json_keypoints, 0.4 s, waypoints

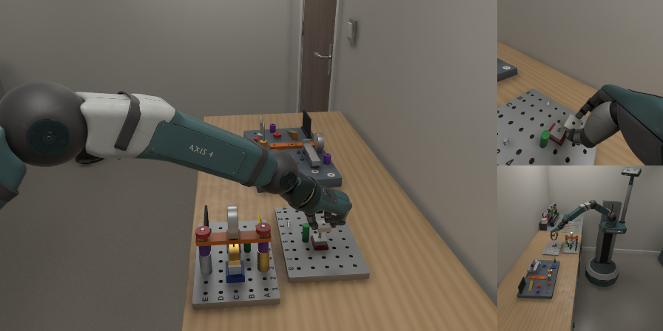R 418 -670 96, 37 -3 -93, 2 -100 4, 14, tips 16 25 124, 15 64 125, 7 44 66. Base. Camera -253 -473 596, 88 -5 -46, -6 -100 -2
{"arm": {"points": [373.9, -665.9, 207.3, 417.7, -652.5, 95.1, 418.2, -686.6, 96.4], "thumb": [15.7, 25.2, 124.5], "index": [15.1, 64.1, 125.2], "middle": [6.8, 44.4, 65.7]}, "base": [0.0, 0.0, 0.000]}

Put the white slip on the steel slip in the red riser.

{"arm": {"points": [394.2, -669.4, 205.4, 438.0, -660.2, 93.6, 438.7, -680.2, 94.0], "thumb": [16.3, 31.2, 123.5], "index": [15.5, 59.1, 124.5], "middle": [6.8, 44.4, 65.6]}, "base": [-0.3, 0.0, 0.000]}
